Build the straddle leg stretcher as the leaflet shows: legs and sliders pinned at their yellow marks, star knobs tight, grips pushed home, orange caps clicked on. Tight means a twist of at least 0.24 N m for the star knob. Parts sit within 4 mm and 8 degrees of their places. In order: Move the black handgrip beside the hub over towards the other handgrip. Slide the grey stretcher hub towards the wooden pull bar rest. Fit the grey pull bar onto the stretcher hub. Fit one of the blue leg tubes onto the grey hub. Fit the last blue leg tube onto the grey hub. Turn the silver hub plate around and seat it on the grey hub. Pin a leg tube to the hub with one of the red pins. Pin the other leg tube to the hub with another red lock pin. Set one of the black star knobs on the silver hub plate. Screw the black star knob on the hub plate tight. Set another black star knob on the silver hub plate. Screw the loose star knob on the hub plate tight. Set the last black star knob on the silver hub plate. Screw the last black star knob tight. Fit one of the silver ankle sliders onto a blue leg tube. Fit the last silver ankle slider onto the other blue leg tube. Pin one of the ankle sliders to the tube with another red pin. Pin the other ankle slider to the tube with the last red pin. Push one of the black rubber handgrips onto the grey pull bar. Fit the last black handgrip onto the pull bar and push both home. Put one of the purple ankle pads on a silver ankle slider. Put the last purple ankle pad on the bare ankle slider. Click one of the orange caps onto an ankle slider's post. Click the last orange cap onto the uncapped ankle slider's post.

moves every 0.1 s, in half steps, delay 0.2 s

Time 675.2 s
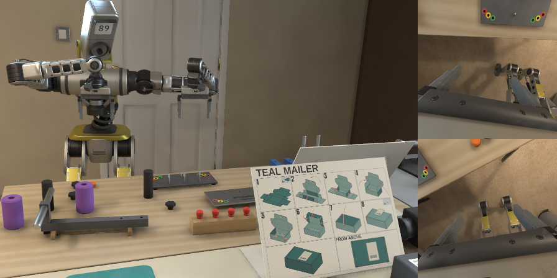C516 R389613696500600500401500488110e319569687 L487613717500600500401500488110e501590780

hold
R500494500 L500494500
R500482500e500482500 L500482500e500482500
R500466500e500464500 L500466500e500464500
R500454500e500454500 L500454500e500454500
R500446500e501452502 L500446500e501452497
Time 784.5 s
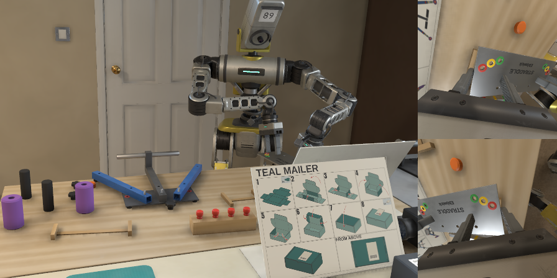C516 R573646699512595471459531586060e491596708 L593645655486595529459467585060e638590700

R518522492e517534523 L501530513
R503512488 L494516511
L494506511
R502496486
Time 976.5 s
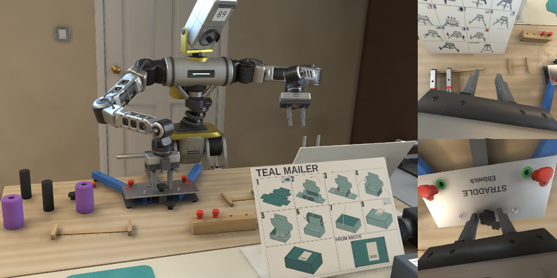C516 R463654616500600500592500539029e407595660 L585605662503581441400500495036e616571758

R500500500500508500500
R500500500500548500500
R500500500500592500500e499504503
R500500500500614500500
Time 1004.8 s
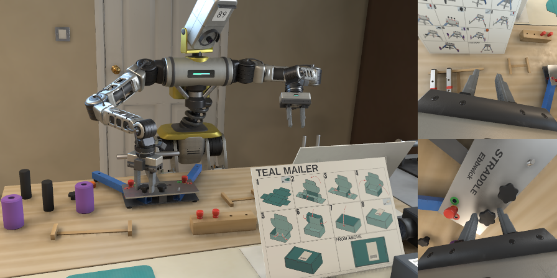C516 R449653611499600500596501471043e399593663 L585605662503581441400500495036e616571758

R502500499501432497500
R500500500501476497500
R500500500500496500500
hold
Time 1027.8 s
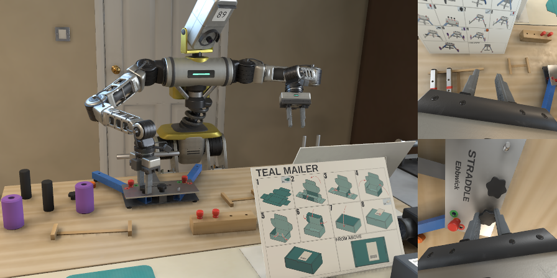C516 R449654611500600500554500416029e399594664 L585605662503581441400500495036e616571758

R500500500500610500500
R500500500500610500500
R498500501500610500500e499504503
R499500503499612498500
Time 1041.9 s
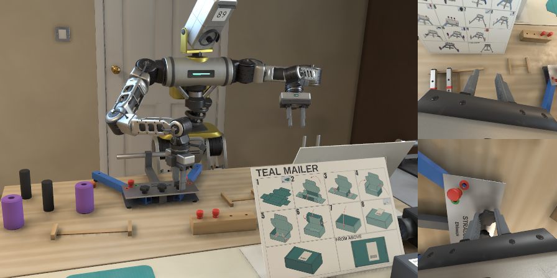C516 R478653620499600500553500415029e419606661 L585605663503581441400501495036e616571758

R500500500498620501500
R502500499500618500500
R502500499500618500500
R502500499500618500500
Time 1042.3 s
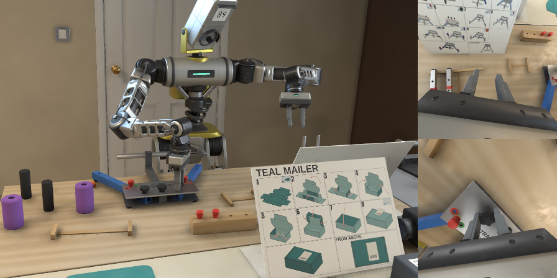C516 R478653620499600500457500410029e423612665 L585605662503581441400501495036e616571758

R502500499500618500500
R502500499500618500500
R502500499500618500500
R502500499500618500500
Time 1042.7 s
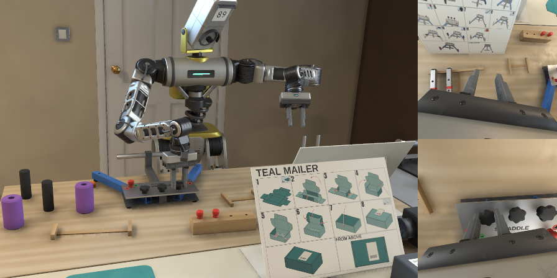C516 R478653620500600501403500475029e428617668 L585605662503581441400501495036e616571758

R502500499500618500500
R502500499500618500500
R502500499500618500500
R504500498500618500500e532516518
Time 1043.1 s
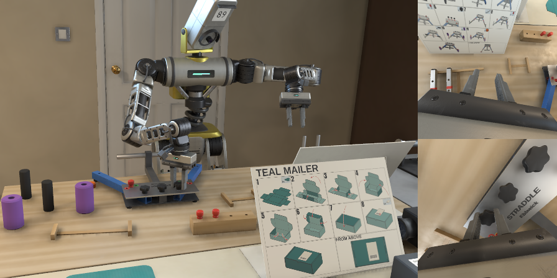C516 R477653620501600501419500559029e434622672 L585605662503581441400501495036e616571758

R504500498500610500500
R504500498499568498500
R504500498499524498500
R504500498500504500500
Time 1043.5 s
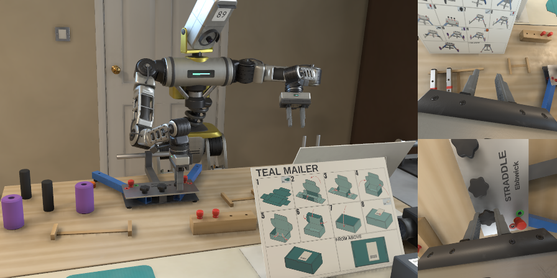C516 R477653620501600500488500599029e440625676 L585605662503581441400501495036e616571758

hold
R504500498499498498514
hold
hold
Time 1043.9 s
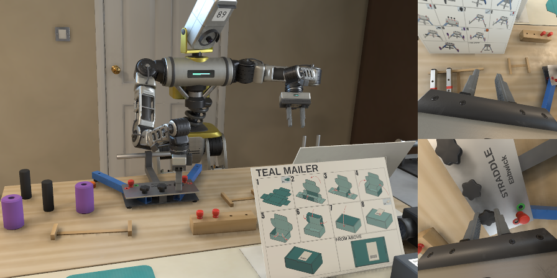C516 R477653620501600500493500600029e440625676 L585605662503581441400501495036e616571758

hold
R500498500500492500500
R500498500500454500500
R498500501500412500500
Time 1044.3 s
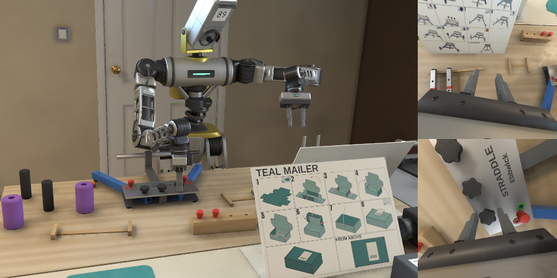C516 R478653620502600500492500600043e440625676 L585605662503581441400500495036e616571758

R498500501501392502500
R500500500500388500500
R500500500502388499500
R498500501502390499500e468474477
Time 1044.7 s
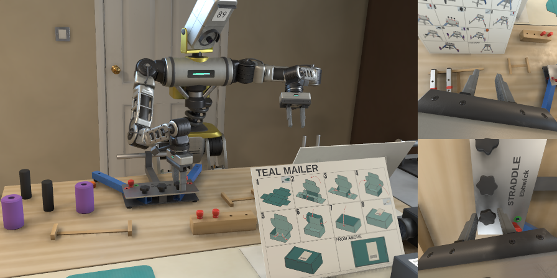C516 R478653620501600501433500575043e434622672 L585605662503581441400501495036e616571758

R499498498500390500500
R500500500500388500500
R500500500502388499500
R500500500502388499500
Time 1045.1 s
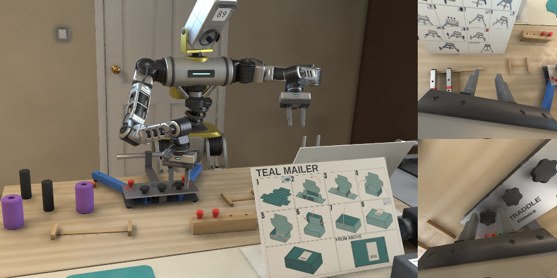C516 R478653620500600501400500501043e428617668 L585605662503581441400500495036e616571758

R500500500501390497500
R498500501499390498500
R500500500499388498500
R500500500500388500500
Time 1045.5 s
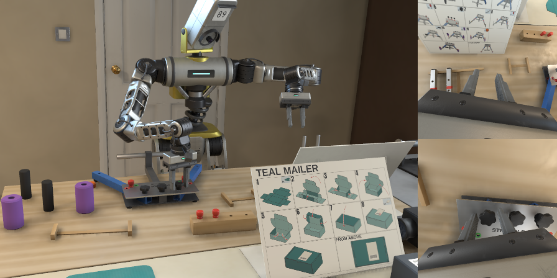C516 R478653620499600502432501427043e424612665 L585605662503581441400500495036e616571758

R499498498500388500500
R502498499499388498500
R500500500501388497500
R500500500502388499500
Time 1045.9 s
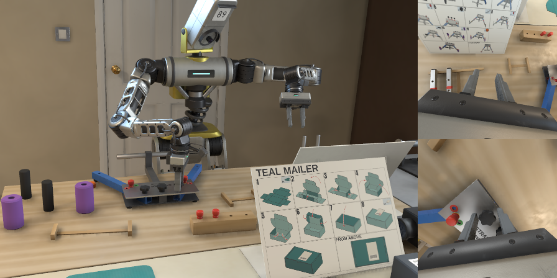C516 R478653620499600500509501400043e420608662 L585605662503581441400500495036e616571758

R499500498500390500500
R500500500499396498500
R501500502499434498500
R500500500
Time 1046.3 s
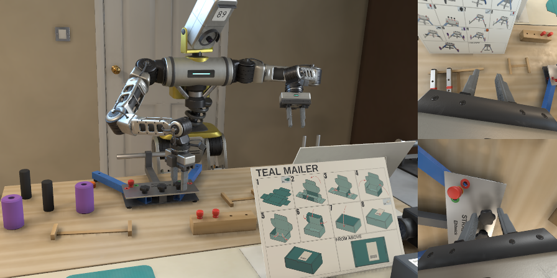C516 R478653620499600500579501439043e418604661 L585605662503581441400500495036e616571758

hold
R500500500500500500500
R500500500
hold
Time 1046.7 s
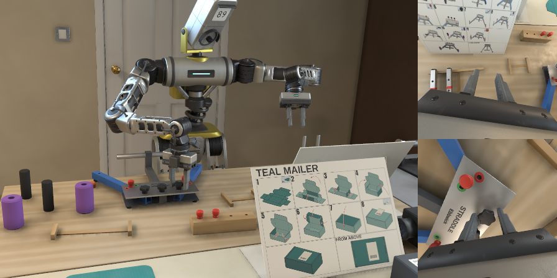C516 R478653620500600500590500456043e418603660 L585605662503581441400500495036e616571758

R500500500500500500482
hold
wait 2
R502500499500508500500
R502500499500548500500
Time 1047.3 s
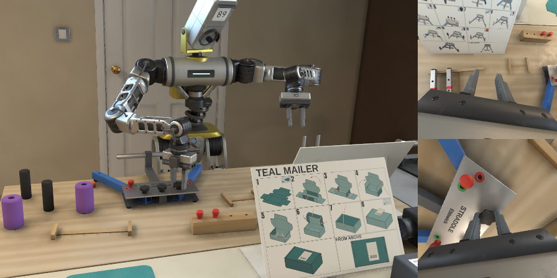C516 R478653620500600500590500456029e418603660 L585605662503581441400501495036e616571758

R502500499499592498500
R502500499499612498500
R502500499500616500500
R502500499500616500500
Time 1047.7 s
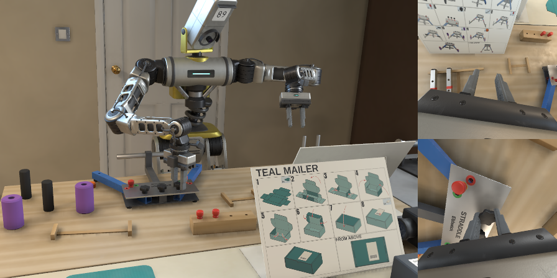C516 R478653620500600500561500421029e419606662 L585605662503581441400500495036e616571758

R502500499499616498500
R502500499499618498500
R502498499500618500500
R502498499500616500500
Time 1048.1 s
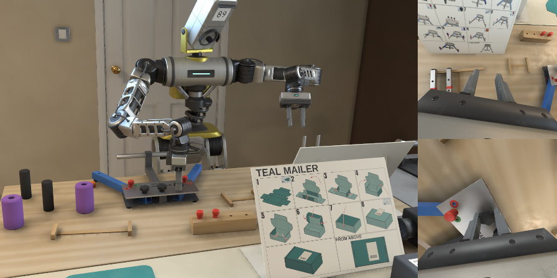C516 R477653620500600500480500402029e422611664 L585605662503581441400501495036e616571758

R502498499499616498500
R502498499499616498500e517518512
R502498499500616500500
R501498497500616500500
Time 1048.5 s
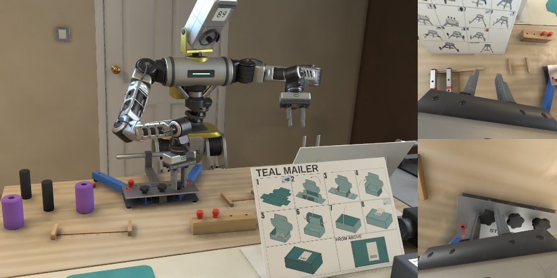C516 R478653620500600500412500452029e426616667 L585605662503581441400501495036e616571758

R501498497498616501500
R501498497498616501500
R501498497500616500500
R501498497500616500500
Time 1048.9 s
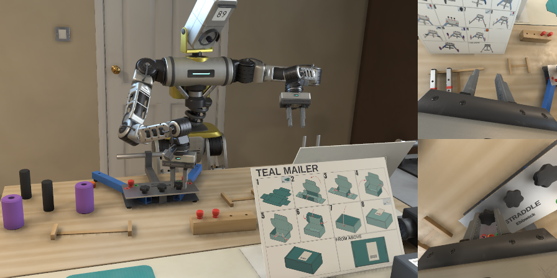C516 R478653620500600500406500535029e431620671 L585605662503581441400501495036e616571758

R501498497498616501500
R501498497498616501500e532516516
R501498497500608500500e519508509
R502498499500568500500
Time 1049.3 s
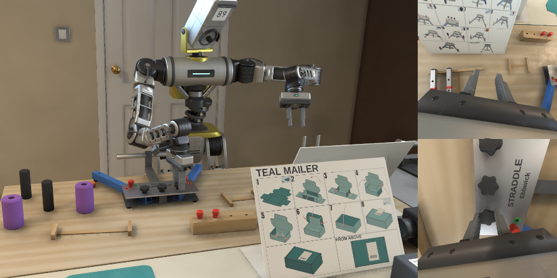C516 R478653620500600500466500594029e438624675 L585605662503581441400501495036e616571758

hold
hold
hold
R502498499500500500514
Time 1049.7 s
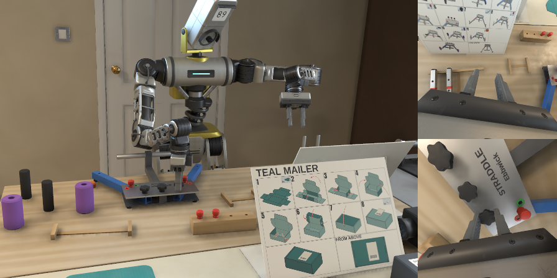C516 R478653620500600500507500600029e440625676 L585605662503581441400501495036e616571758

hold
hold
hold
R500500500500474500500
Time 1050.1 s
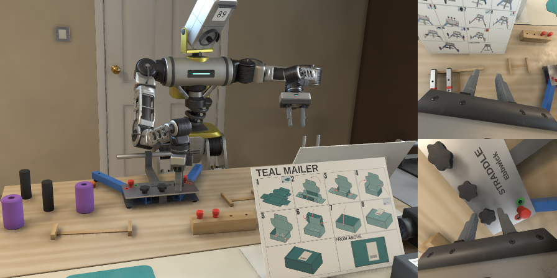C516 R478653620500600500507500600043e440625676 L585605662503581441400500495036e616571758

R500500500500430500500
R499500498500398500500e460484481
R497500499500388500500
R498500501500388500500
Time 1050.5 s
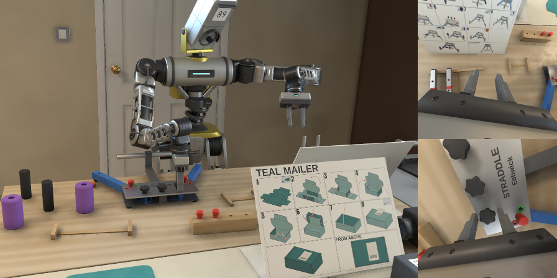C516 R478653620500600500463500593043e436623673 L585605662503581441400500495036e616571758

R501500502500388500500
R502500499500388500500
R500502500502388499500
R500502500502390499500
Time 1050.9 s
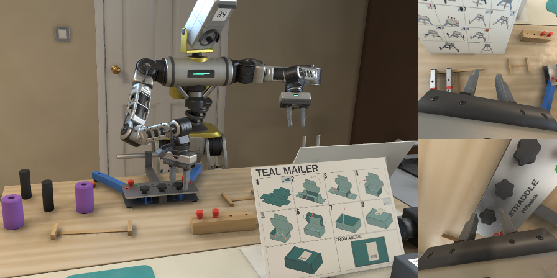C516 R478653620500600500406500534043e429619669 L585605662503581441400500495036e616571758

R500500500500390500500
R500498500500388500500
R500500500500388500500
R500500500500388500500
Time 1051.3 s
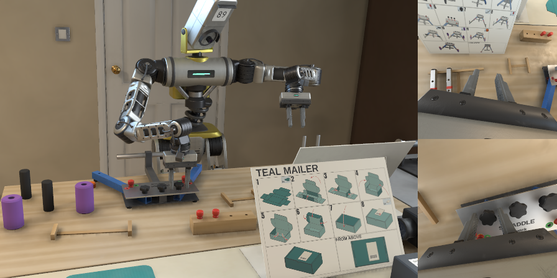C516 R478653620500600500411500454043e424614666 L585605662503581441400500495036e616571758

R500500500500388500500
R500500500500388500500
R500500500502388499500
R500500500502388499500
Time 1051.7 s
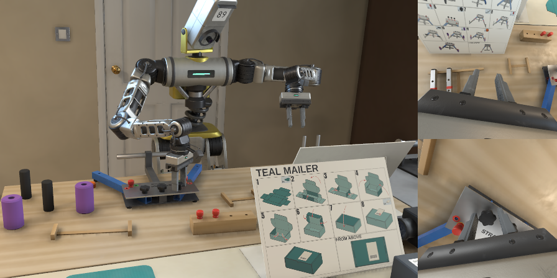C516 R478653620500600500475500403043e421609663 L585605662503581441400500495036e616571758

R500500500500388500500
R500500500500388500500
R500500500500388500500
R500498500500414500500
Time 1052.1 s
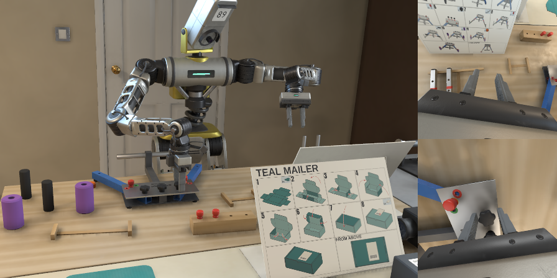C516 R478654620500600500555500417043e419605661 L585605662503581441400500495036e616571758

R500500500500458500500
R500500500
hold
R500500500500500500500
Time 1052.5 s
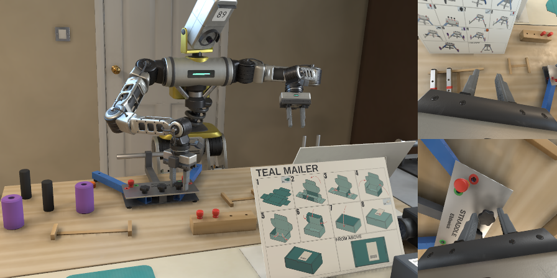C516 R478653620500600500583500445043e418603660 L585605662503581441400500495036e616571758

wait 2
R498498501
R498498501497500499482
hold
R500500500500500500500
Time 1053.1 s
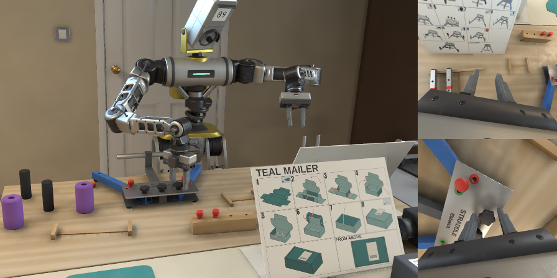C516 R478653620500600500583500445030e418603660 L585605662503581441400500495036e616571758

hold
R500500500500508500500
R500500500500546500500
R500500500500588500500e504508505
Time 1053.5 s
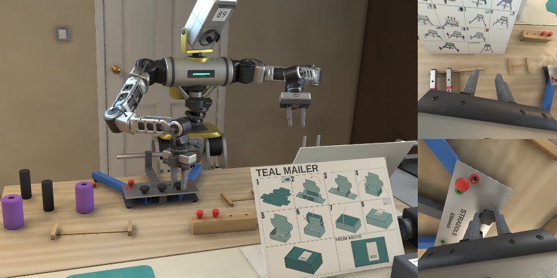C516 R478653620500600499582499443029e417603660 L585605662503581441400500495036e616571758

R500500500500608500500
R500500500500612500500
R500500500500612500500
R500500500500612500500
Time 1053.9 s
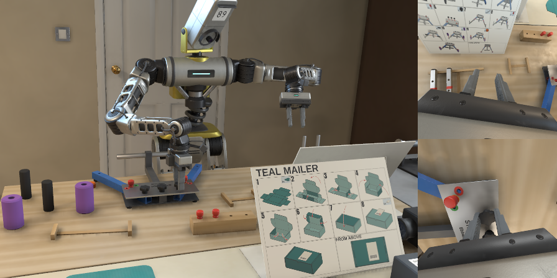C516 R478653620500600499523499403029e419606662 L585605662503581441400500495036e616571758

R500500500500612500500
R500500500500612500500
R500500500499612498500
R500500500499612498500
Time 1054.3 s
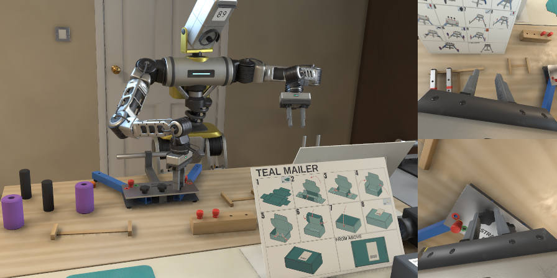C516 R478653620499600500443500418029e422611664 L585605662503581441400500495036e616571758

R500500500500612500500
R500500500500612500500
R500500500500612500500
R500500500500612500500e517520514
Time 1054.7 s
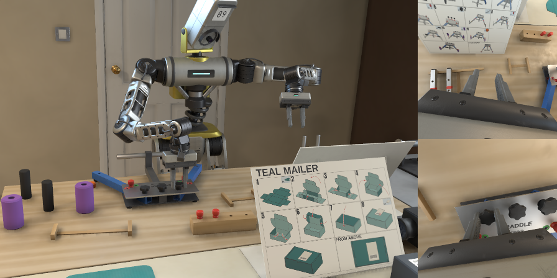C516 R478653620500600500401500487029e426616667 L585605662503581441400500495036e616571758

R500500500500612500500
R500500500500612500500
R500500500500612500500
R500500500500612500500
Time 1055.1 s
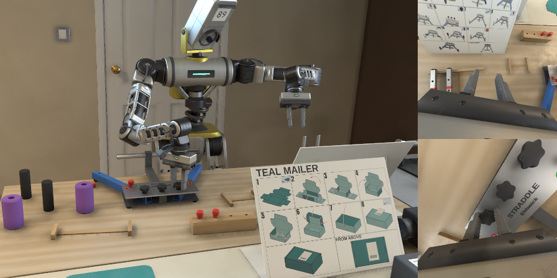C516 R478653620500600500424500565029e431620671 L585605662503581441400501495036e616571758

R500498500500612500500
R500498500500604500500
R500498500500566500500
hold
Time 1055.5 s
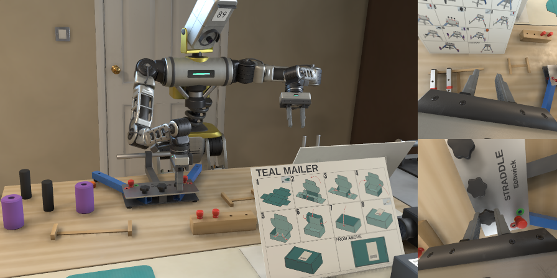C516 R478653620500600501495499600029e438624675 L585605662503581441400500495036e616571758

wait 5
R500496500
hold
hold
R500496500500500500513
hold
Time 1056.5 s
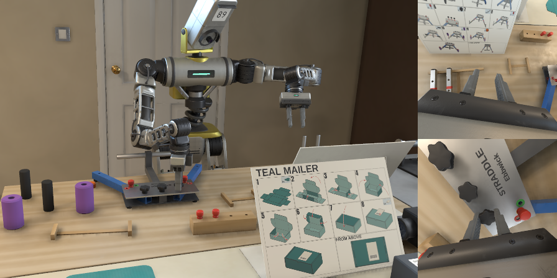C516 R477653620500600501505499600029e439625676 L585605662503581441400500495036e616571758

hold
R500502500500500500500
R500502500500476500500e484494494
R500502500500432500500
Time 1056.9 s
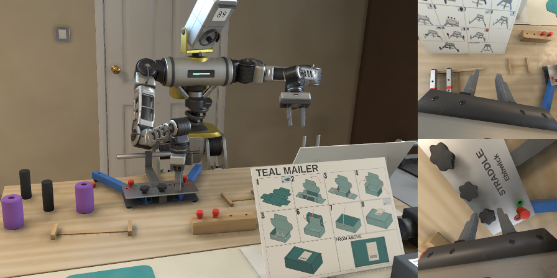C516 R478653620501600500505500600042e439625675 L585605662503581441400500495036e616571758

R500500500500400500500
R500500500500388500500
R500500500500388500500
R500502500500388500500
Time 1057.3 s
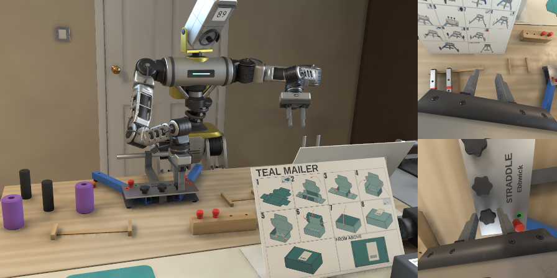C516 R478653620500600500444500583042e433621672 L585605662503581441400500495036e616571758

R500502500500388500500
R500500500500388500500
R500498500502388499500
R500500500502388499500
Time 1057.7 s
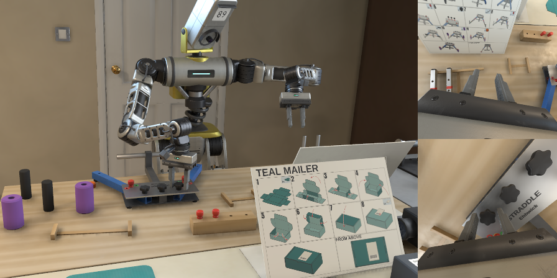C516 R478653620500600500401500514042e427617668 L585605662503581441400500495036e616571758

R500502500500390500500
R500500500500390500500
R500500500500388500500
R500500500500388500500
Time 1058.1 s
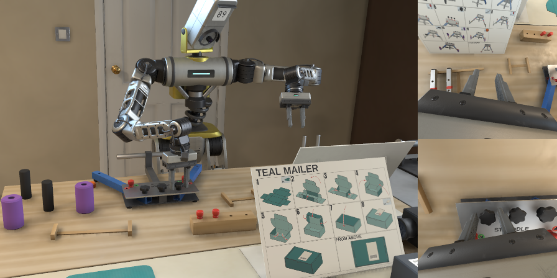C516 R478653620500600500417500444042e424614666 L585605662503581441400500495036e616571758

R500500500500388500500
R500498500500388500500
R500500500500388500500
R500500500500388500500
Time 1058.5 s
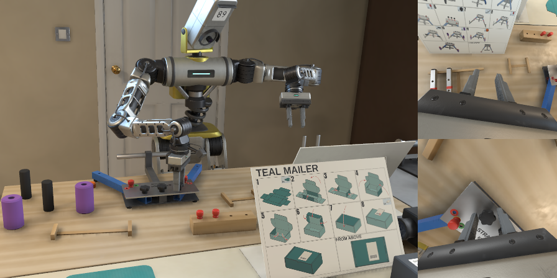C516 R478653620500600500496500400042e420608663 L585605662503581441400500495036e616571758

R499500498500388500500
R500500500502388499500
R500500500502414499500
R500500500500458500500
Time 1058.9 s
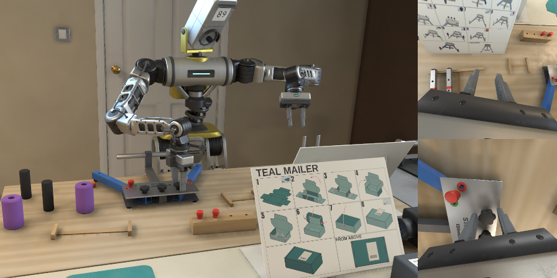C516 R478653620500600500564500423042e418605661 L585605662503581441400500495036e616571758

hold
hold
hold
hold
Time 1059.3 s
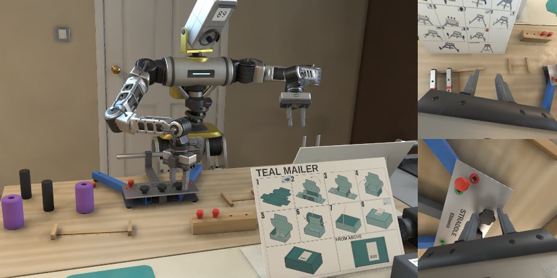C516 R478653620500600500583500445042e418603660 L585605662503581441400500495036e616571758

hold
R500502500
hold
hold
hold
R500500500500500500483
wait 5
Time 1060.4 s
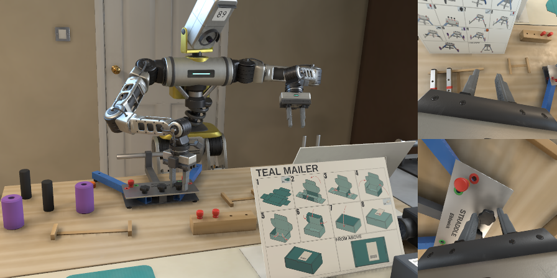C516 R478654620500600500583500445042e418603660 L585605662503581441400500495036e616571758

hold
hold
R502500499500524500500
R502500499500568500500
R502500499500600500500e504510505
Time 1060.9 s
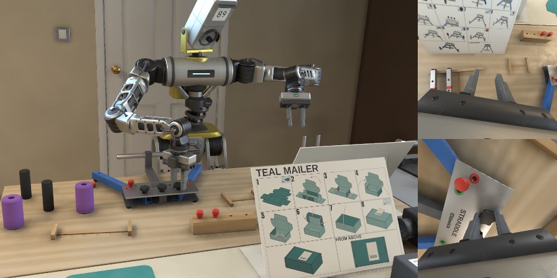C516 R477654620500600500579500439029e418603660 L585605662503581441400501495036e616571758

R502500499500612500500
R502500499500614500500
R502500499500614500500
R502500499500614500500
